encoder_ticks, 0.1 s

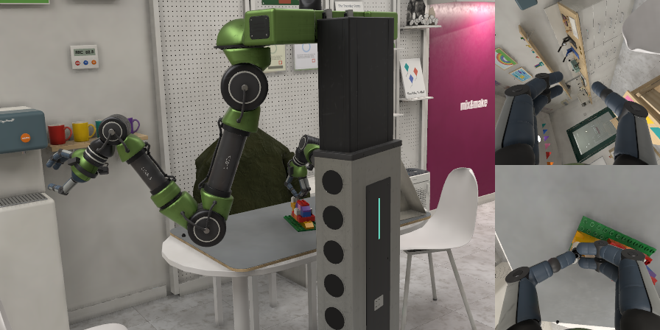R joints 38 3 109 22 -74 149, 470 -468 828, 6 -1 -100, -99 11 -6, 2, tips 0 -11 129, 12 8 130, -12 8 130. L joints 46 12 135 0 -107 -45, 490 551 1112, 91 28 -29, -39 38 -84, 43, tips 0 31 145, 12 -29 146, -12 -29 146. Torso joints 589. Base. Camera -913 1263 1422, 68 -71 -20, -73 -68 -4
2480,2078,3283,2299,1210,3744,2,0,-11,129,12,8,130,-12,8,130,2569,2183,3583,2050,836,1533,43,0,31,145,12,-29,146,-12,-29,146,589,0,0,2048

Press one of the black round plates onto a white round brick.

2480,2079,3283,2298,1206,3746,1,0,-8,127,12,4,129,-12,5,129,2570,2184,3584,2051,834,1532,43,0,30,146,12,-30,146,-12,-30,146,589,0,0,2048
